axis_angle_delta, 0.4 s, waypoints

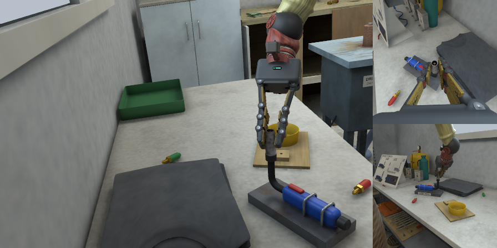R 683 -70 934, 57 49 -65, 65 -76 0, 19. Camera 1091 444 1264, -37 -84 -40, -89 45 -12

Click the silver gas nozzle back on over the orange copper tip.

position: 0.0 0.0 -0.4; rotation: -0.73 0.66 -0.20 0.7; gripper: 0.0
